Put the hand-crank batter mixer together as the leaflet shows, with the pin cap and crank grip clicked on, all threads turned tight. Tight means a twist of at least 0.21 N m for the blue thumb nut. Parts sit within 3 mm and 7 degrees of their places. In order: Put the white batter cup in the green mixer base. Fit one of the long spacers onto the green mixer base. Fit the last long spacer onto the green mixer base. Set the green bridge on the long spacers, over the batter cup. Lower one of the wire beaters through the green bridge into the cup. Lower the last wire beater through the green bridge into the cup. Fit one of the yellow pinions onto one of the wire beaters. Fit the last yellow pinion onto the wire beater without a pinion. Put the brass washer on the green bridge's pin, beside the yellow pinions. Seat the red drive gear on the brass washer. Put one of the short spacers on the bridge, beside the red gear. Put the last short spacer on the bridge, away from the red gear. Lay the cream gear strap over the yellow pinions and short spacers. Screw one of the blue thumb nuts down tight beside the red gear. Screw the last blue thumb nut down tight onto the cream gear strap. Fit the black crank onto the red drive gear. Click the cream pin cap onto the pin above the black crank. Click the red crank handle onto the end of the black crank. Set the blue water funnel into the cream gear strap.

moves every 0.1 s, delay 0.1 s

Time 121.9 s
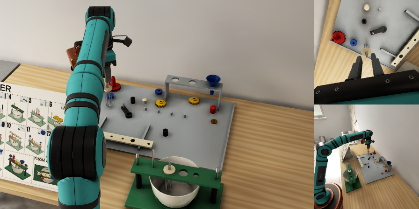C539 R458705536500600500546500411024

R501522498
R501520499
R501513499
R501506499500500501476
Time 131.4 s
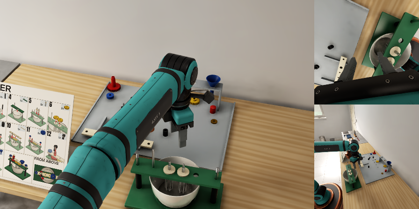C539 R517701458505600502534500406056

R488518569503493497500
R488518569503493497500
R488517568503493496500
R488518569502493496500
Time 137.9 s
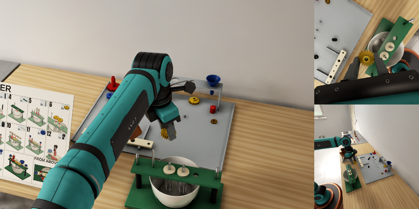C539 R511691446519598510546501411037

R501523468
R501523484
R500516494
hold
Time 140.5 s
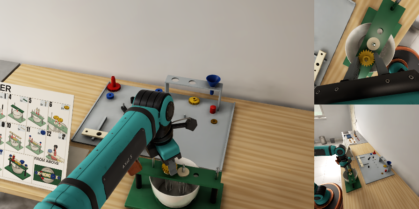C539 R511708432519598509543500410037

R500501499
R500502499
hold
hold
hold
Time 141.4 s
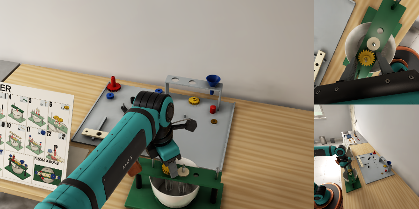C539 R511709432519598509543500410050

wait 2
R498491499
R497481499
R497465501
R497457506501501501500
R500465517505510505500
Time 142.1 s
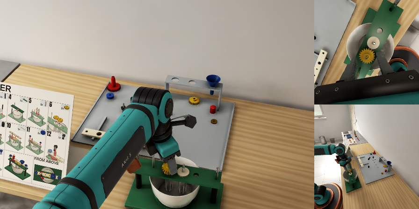C539 R511702433519598509543500410050

R502482530509520510500
R506500543512528515500
R509510552514533517460
R511514558515535518460
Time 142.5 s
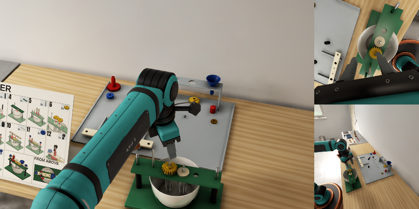C539 R511696443511598515523512403047

R512515560516535518463
R512515561516535518500
R513514561517535518500
R513514561516536518500
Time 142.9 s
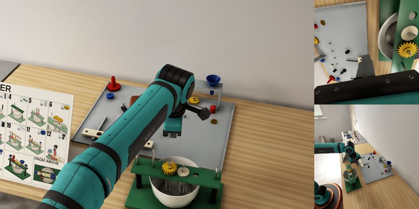C539 R516701462500596529480529406000

R513514561517536519500
R514514561516536519500
R514514561517536518500
R515514561516535518500
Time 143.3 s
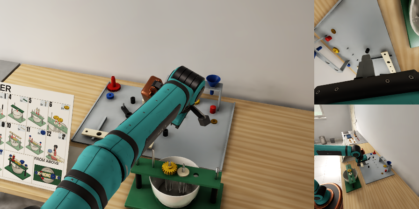C539 R520706479496590544444535425000

R515514561516535518500
R516513561516535518500
R516513561516536518500
R516513560517536517500
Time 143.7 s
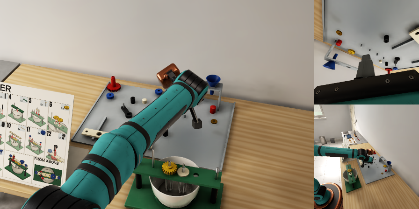C539 R526711502501579561411529464000

R516513560517536517500
R516512558517536517500
R516513556516534517500
R514515550512527513500
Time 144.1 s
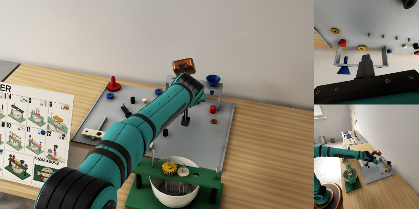C539 R531716521513568572401512507000

R512518544509518509500
R509518534
R507515525
R504510514501501500500
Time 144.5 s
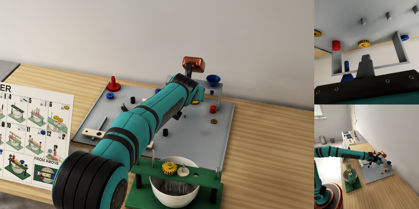C539 R536722535521563574404501527000

hold
hold
hold
hold
hold
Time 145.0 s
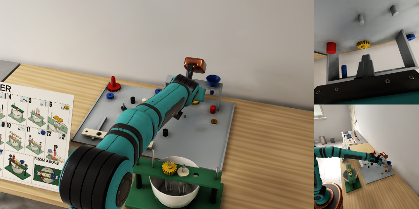C539 R536724538522563575404501528000

hold
R499498500
hold
hold
R499499499
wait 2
R501502503
R503506507
R504511513
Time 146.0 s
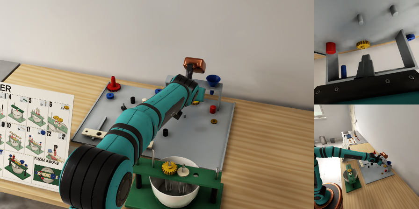C539 R536724538522563575404501528000

R505514517
R505514517
R504513515
R503510510
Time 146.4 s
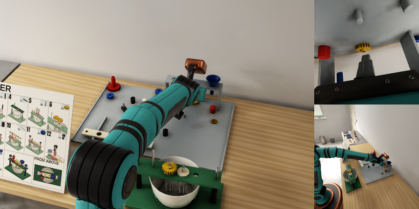C539 R538729544522563574404501528000

R501506506
R500504502
R500504500
R499505498
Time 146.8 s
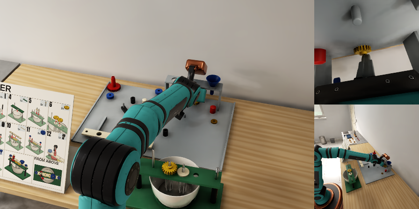C539 R539731546522563575404501528000

R499505496
R498505493
R497505489499500501500
R496505485
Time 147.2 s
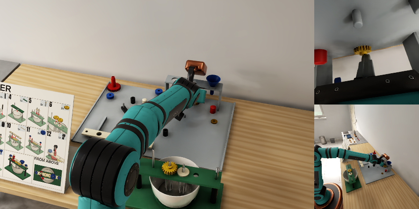C539 R538731544522562575404501528000

R495505482
R495505480
R495505478
R496504478
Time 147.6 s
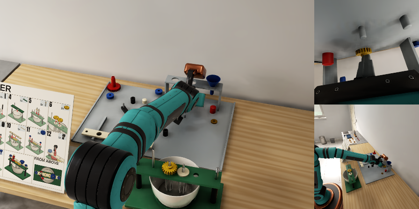C539 R537731539522562575404500528000

R497504478
R498504477
R499504477
R500504477
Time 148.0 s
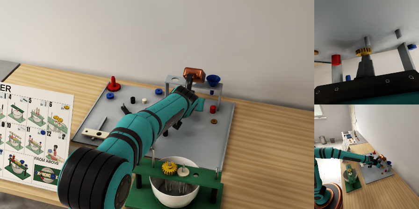C539 R536731532522562575404500528000

R500504477
R501504477
R500504477
R500504477
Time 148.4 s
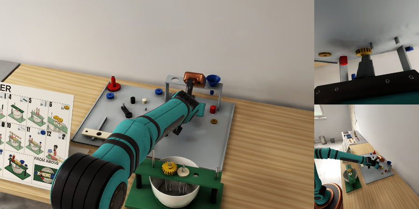C539 R536731526522562575404500528000

R500504478
R500504479
R501504482
R500504487
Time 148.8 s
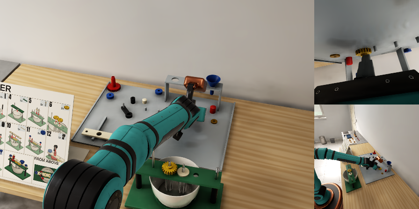C539 R536731519522562575404500528000

hold
R500504496
hold
hold
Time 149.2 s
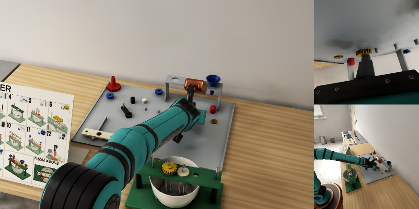C539 R536732518522563575404500528000

hold
R501493499
R501486499499499500500
R500482500497494497500
R498484501494487493500
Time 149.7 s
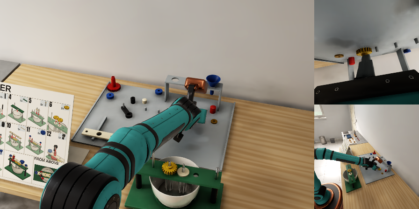C539 R536729518521563575404501526000

R497491501490478488500
R497496501488471485540
R496498500486467483540
R497499499486465482540
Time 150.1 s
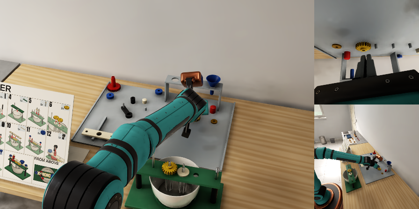C539 R535727518512569571401514503014

R497500499485465482531
R498499499485465482500
R497499499485465482500
R498500499485465482500
